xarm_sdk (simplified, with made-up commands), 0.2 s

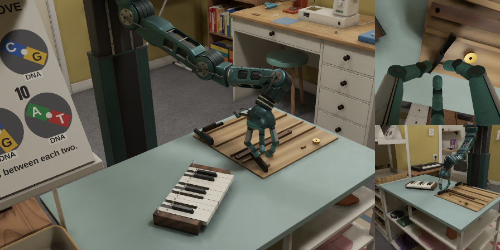R 626 111 65, 11 -5 -99, 27 96 -2, 24, tips 0 -20 153, 18 10 153, -18 10 153. Base. Camera 1498 -779 836, -73 50 -47, 59 80 -6
arm.set_servo_cartesian([626.4, 111.3, 65.3, -179.0, 7.1, 164.8])
arm.set_gripper_position(139)
arm.move_thumb(0.0, -20.1, 152.7)
arm.move_index(17.8, 10.3, 152.7)
arm.move_middle(-17.7, 10.2, 152.7)
base.move(0.0, 0.0, 0.0)

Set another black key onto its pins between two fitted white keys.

arm.set_servo_cartesian([626.1, 111.3, 50.6, -179.6, 6.8, 164.7])
arm.set_gripper_position(137)
arm.move_thumb(0.0, -20.0, 152.2)
arm.move_index(17.9, 10.3, 152.2)
arm.move_middle(-17.9, 10.3, 152.2)
base.move(0.0, 0.1, 0.0)
